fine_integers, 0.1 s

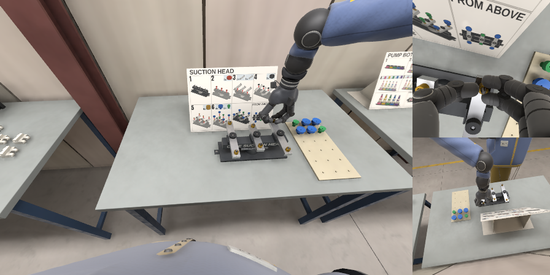R 678 -210 105, 0 -1 -100, 38 -93 1, 3, tips 0 -15 158, 15 10 159, -15 11 160. Base. Camera 133 7 577, 65 11 -76, 16 -99 0
67826,-20953,10484,30750,6022,-61,290,0,-1487,15782,1517,993,15926,-1517,1112,15970,0,0,0

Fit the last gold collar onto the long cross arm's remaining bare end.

67871,-20956,10443,30747,6020,-57,13,0,-1253,15684,1517,878,15871,-1517,867,15855,-5,0,0
